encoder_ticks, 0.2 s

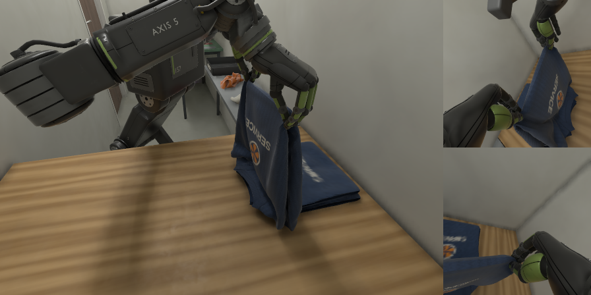R joints 100 61 -76 109 74 -77 42, 519 -256 339, 11 1 -99, 98 14 11, 0, tips 19 42 123, 23 57 127, 8 49 127, -12 47 121, -28 50 109. L joints 126 1 -91 111 83 -94 111, 366 -84 337, 11 2 -99, -99 -6 -11, 0, tips 14 -47 124, 16 -62 127, 4 -59 126, -12 -48 120, -28 -53 109. Torso joints 407. Base. Camera 562 -639 547, -34 70 -62, 89 45 2
3191,2740,1178,3292,2886,1173,2522,0,19,42,123,23,57,127,8,49,127,-12,47,121,-28,50,109,3477,2064,1013,3309,2994,976,3316,0,14,-47,124,16,-62,127,4,-59,126,-12,-48,120,-28,-53,109,407,0,0,2048

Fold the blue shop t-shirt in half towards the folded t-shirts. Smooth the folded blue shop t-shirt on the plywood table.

3195,2749,1183,3294,2896,1166,2514,0,19,73,107,19,34,117,5,37,120,-12,48,121,-28,49,109,3482,2057,1021,3303,3003,970,3317,0,20,-80,106,19,-37,117,5,-47,121,-12,-48,120,-28,-53,109,407,0,0,2048
